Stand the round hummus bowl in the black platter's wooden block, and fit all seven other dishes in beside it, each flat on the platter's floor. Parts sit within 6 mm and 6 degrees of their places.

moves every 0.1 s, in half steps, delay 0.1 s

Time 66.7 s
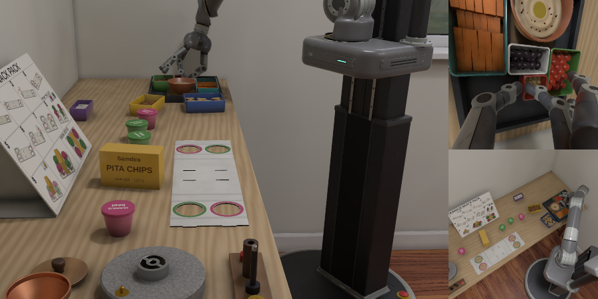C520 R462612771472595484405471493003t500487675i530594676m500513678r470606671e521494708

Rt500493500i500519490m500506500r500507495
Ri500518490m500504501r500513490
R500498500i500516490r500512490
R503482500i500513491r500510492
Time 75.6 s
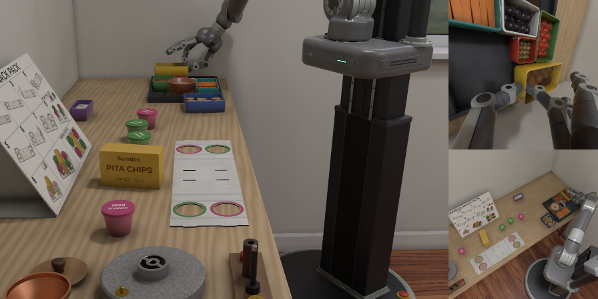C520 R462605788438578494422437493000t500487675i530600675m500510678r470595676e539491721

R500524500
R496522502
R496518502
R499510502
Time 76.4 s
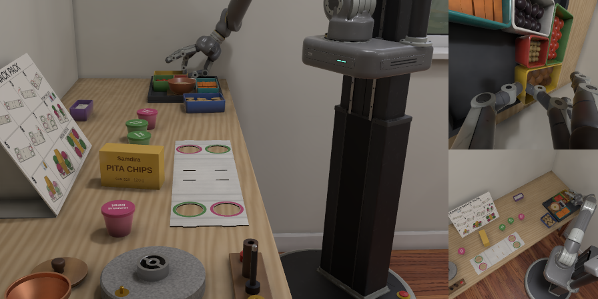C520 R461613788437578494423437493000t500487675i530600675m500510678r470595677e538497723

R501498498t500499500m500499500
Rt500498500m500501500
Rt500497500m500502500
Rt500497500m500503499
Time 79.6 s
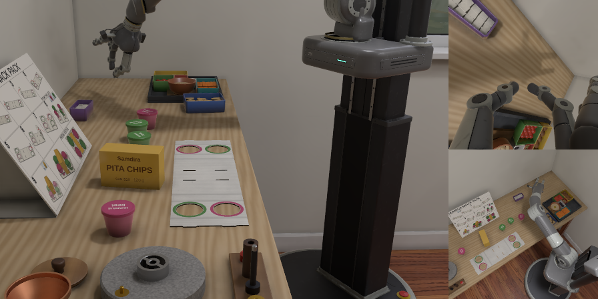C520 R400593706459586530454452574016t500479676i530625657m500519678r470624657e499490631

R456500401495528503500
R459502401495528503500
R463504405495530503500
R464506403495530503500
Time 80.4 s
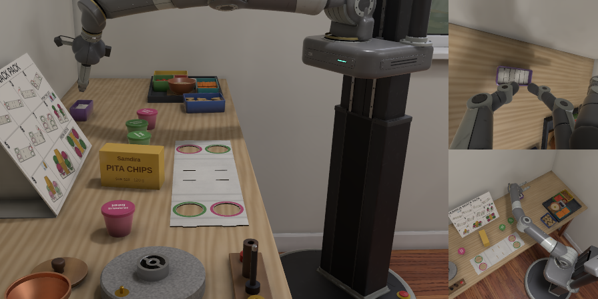C520 R384595663471587539494457590016t500479676i530625657m500519678r470624657e498518609

R487532460497510503500
R493530481497506500500
R497518492
R498506499
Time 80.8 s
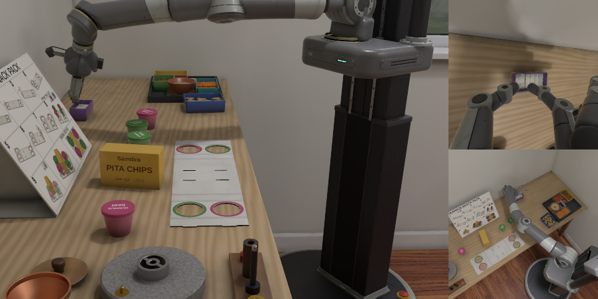C520 R382602655474588540501459591016t500479676i530625657m500519678r470624657e497526611

hold
hold
R500522497
R500544497500498503500
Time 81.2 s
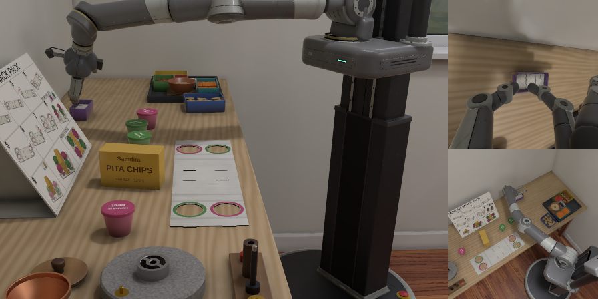C520 R382603655473588540501459591016t500479676i530625657m500519678r470624657e497527612

R498548499
R500538497t500504500m500496500e499526502
R502526501t500505500m500495500e499524502
R502514501t500505500m500495500
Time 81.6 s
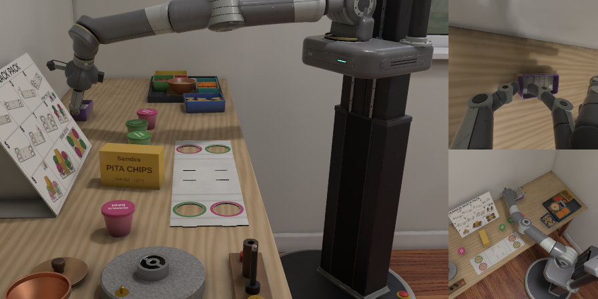C520 R382613655472587540501459591013t500481676i530625657m500517678r470624657e497532612

R500506500t500505500m500495500
Rt500505500m500495500
Rt500505500m500495500
Rt500502500m500500499
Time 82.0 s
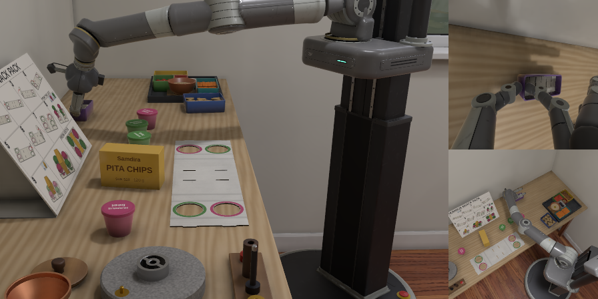C520 R382614655472587540501459591003t500486676i530625657m500512678r470624657e497534612

Rt500509496i500497503m500486494r500497503
R500498500t500517491i500493506m500473485r500495505
R500496500t500524487i500493506m500463478r500493506
R502486501i500492506r500492506
R503474503i500492506r500492506
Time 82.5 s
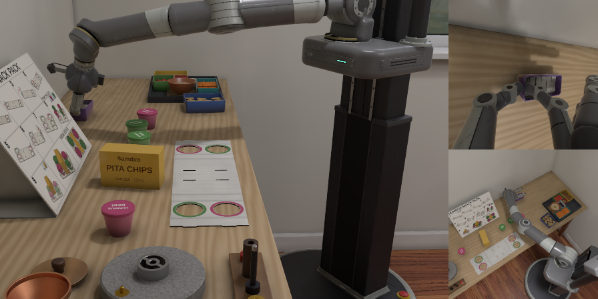C520 R382614655472587540501459591000t500489675i530619662m500510677r470620661e497534612

R509456508i500492506r500492506
R517440517i500492505r500492505
R534430537503498500500i500492505r500492505
R553434558i500492505r500492505
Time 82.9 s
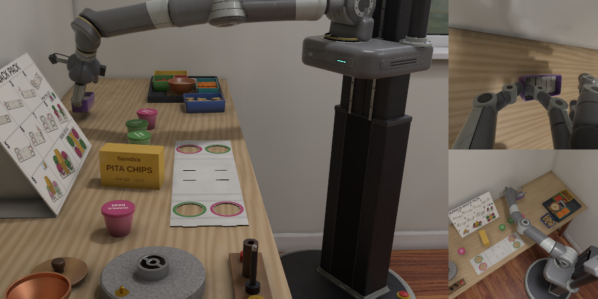C520 R383605657472588539501459591000t500489675i530610669m500510677r470610668e498527608

R566452570503498500500i500492504r500492505
R572468578503498500500r500492504
R576484581e517448486
R574490582503498500500i500495502e513452498
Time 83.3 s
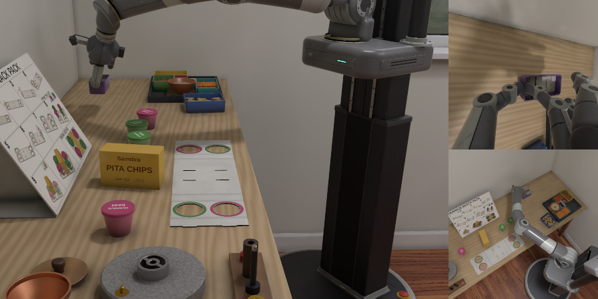C520 R397595672470587540499458591000t500489675i530600674m500510677r470600674e503511601

R574496582r500497501e509452508
R576498581503498497500e506452518
R577498582503498497500e503450527
R574498582503498500500
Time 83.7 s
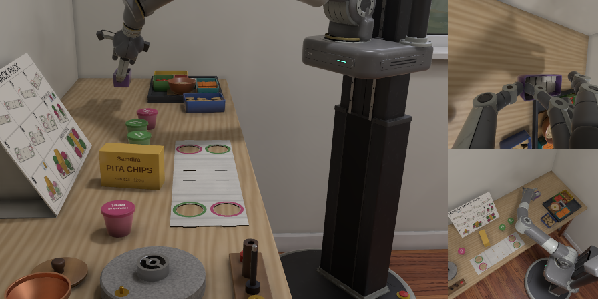C520 R413594690470587540497458590000t500489675i530595676m500510677r470596676e505499603

R574500582
R574500580503498500500
R566502570
R554504560
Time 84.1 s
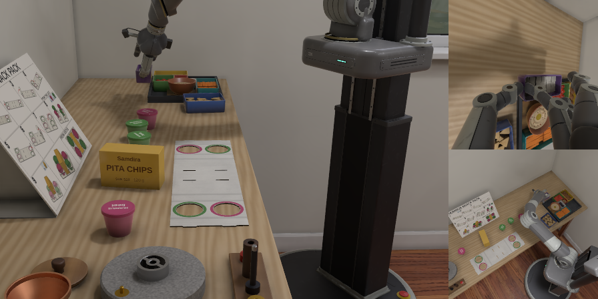C520 R429594708469586540495456590000t500489675i530595676m500510677r470595676e506486614

R542506544501500498500
R529506530
R514504515
R505500504
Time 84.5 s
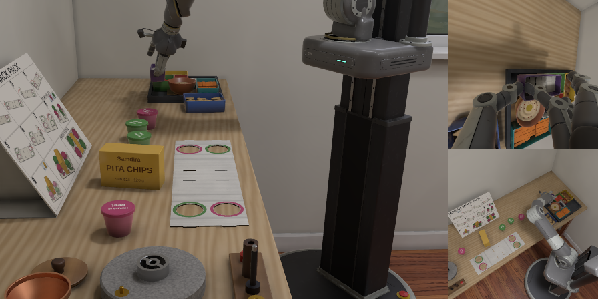C520 R439596718469586540494456590000t500489675i530595676m500510677r470595676e506479624

hold
hold
R501500498497502500500
R500500497
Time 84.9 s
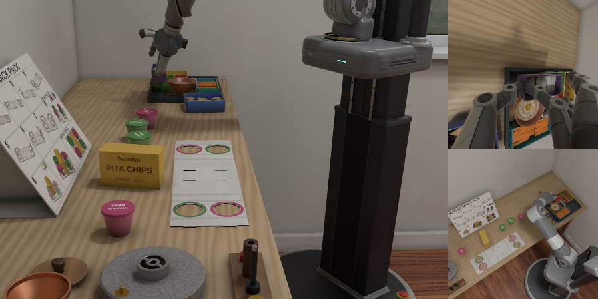C520 R439596719469586540494456590000t500489675i530595676m500510677r470595676e506479624

R498502499497502500500
R498504499
R500512500
R501520498
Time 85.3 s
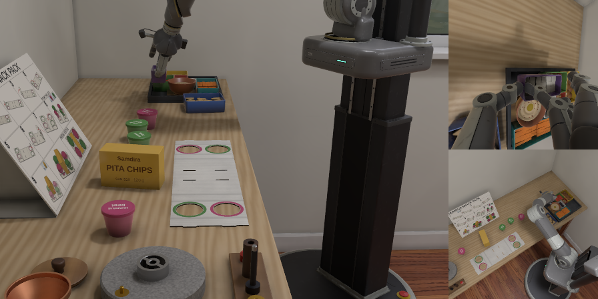C520 R439597719470587538496459591000t500489675i530595676m500510677r470595676e506480625

R503524500e492512503
R502524501e490514505
R502526504e492512512
R502526507e491510516
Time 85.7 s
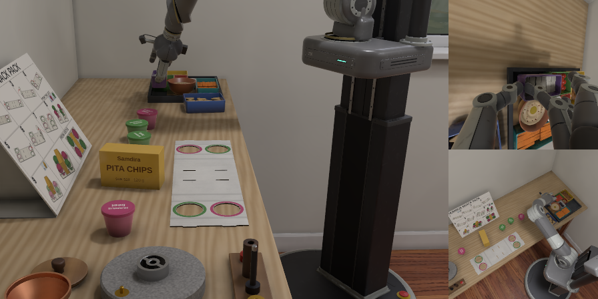C520 R439602719470587538496459591000t500489675i530595676m500510677r470595676e504482626

R503524505e493510515
R502520501e494508510
R498512496e496508502
R494504495e497506497
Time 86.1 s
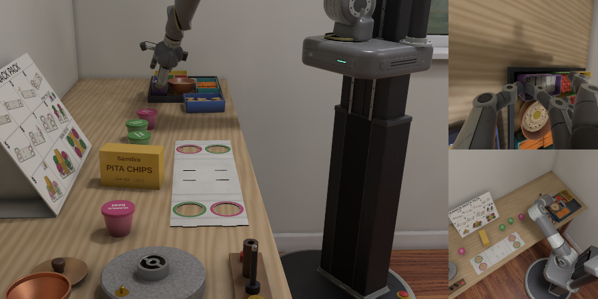C520 R440608720470587538496459591000t500489675i530595676m500510677r470595676e502485629

R495506496e497508497
R498512499e496508502
R503514500e496504505
R504510501e498502506
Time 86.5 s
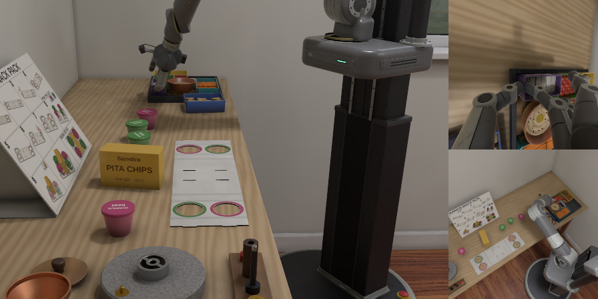C520 R439610719470587538496459591000t500489675i530595676m500510677r470595676e502486629

R503506500
R501506498
hold
hold
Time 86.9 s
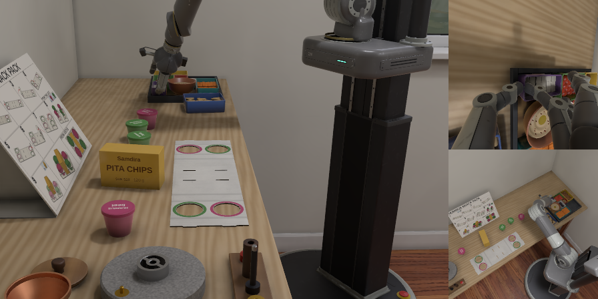C520 R439612719470587538496459591000t500489675i530595676m500510677r470595676e501487630

hold
R500498500t500512495m500481491
R500496500t500499500m500499500
Rt500498500m500501500
Rt500498500m500502500
Rt500497499m500503499
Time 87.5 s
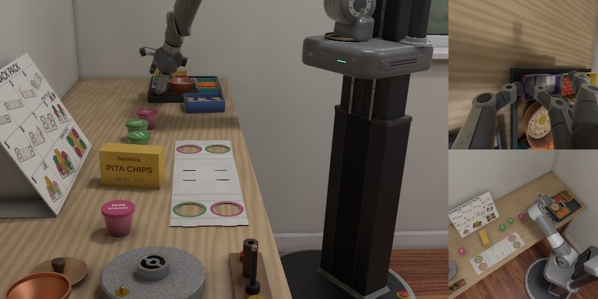C520 R439612719470587539496458591002t500486676i530595676m500512678r470595676e501487630

Rt500494500i500508496m500506500r500508496
Rt500494500i500516491r500517491
Ri500517490r500517490
R500498500i500516490m500502500r500516489
